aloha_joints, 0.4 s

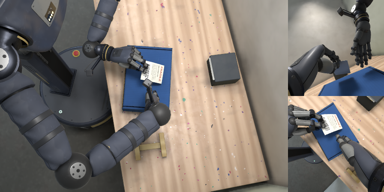R joints 71 45 -100 92 99 -66 11, 405 -180 160, -71 -10 -69, 52 59 -62, 30, tips 56 104 74, 27 144 96, 4 153 102, -18 145 98, -40 125 83. L joints 32 14 -109 93 -68 -98 117, 407 -43 164, 86 -18 -48, -50 -8 -86, 0, tips 15 -43 123, 24 -53 125, 6 -57 124, -10 -42 56, -22 -42 51. Torso joints 859. Base. Camera 472 -384 1266, -4 21 -98, 98 20 1
[0.558, 0.238, -1.902, 1.625, -1.194, -1.703, 2.037, 0.00, 0.015, -0.043, 0.123, 0.024, -0.053, 0.125, 0.006, -0.057, 0.124, -0.010, -0.042, 0.056, -0.022, -0.042, 0.051, 1.247, 0.785, -1.749, 1.609, 1.727, -1.155, 0.188, 0.31, 0.056, 0.104, 0.074, 0.027, 0.144, 0.096, 0.004, 0.153, 0.102, -0.018, 0.145, 0.098, -0.040, 0.125, 0.083, 0.859, 0.000, 0.000, 0.000]

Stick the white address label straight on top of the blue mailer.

[0.389, 0.161, -1.747, 1.426, -1.329, -1.713, 2.266, 0.00, 0.016, -0.048, 0.121, 0.022, -0.048, 0.123, 0.005, -0.054, 0.122, -0.011, -0.042, 0.056, -0.021, -0.041, 0.051, 1.244, 0.775, -1.749, 1.627, 1.721, -1.143, 0.219, 0.31, 0.056, 0.104, 0.075, 0.027, 0.144, 0.096, 0.004, 0.154, 0.102, -0.018, 0.145, 0.098, -0.040, 0.125, 0.083, 0.859, 0.000, 0.000, 0.000]
